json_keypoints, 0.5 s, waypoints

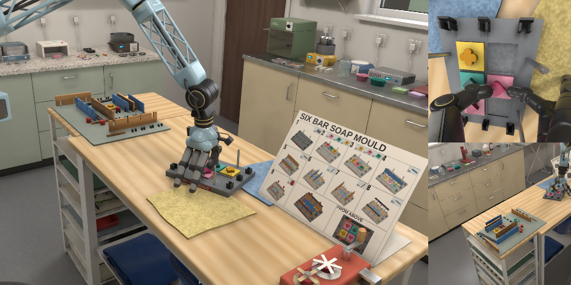R 583 -529 35, 12 -2 -99, -99 -2 -12, 24, tips 0 -25 158, 30 121 160, 0 23 160, -30 121 160. Camera -442 -1201 681, 77 49 -40, 55 -83 5
{"arm": {"points": [569.1, -526.2, 154.5, 605.3, -528.6, 38.0, 561.3, -529.6, 32.8], "thumb": [0.0, -24.5, 157.8], "index": [30.3, 121.1, 159.9], "middle": [0.0, 23.1, 160.4], "ring": [-30.3, 120.6, 160.4]}}

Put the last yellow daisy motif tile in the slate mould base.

{"arm": {"points": [572.6, -519.4, 236.9, 609.1, -521.8, 120.4, 564.5, -522.8, 115.2], "thumb": [0.0, -24.8, 158.1], "index": [30.3, 124.4, 157.0], "middle": [0.0, 22.6, 160.4], "ring": [-30.3, 124.9, 156.6]}}
